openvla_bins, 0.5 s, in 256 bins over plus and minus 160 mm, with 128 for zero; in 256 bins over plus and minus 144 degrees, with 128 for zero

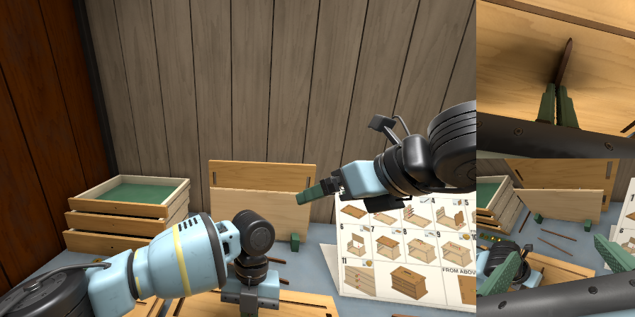R 175 74 365, -33 42 84, 93 2 36, 110. L 22 352 378, -3 100 4, 99 3 -15, 5. Base. Head -4 17. Camera 493, 0 -96 -29

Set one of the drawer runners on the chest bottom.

128 128 128 128 128 128 255 128 128 128 128 128 128 55 128 128 128 128 128
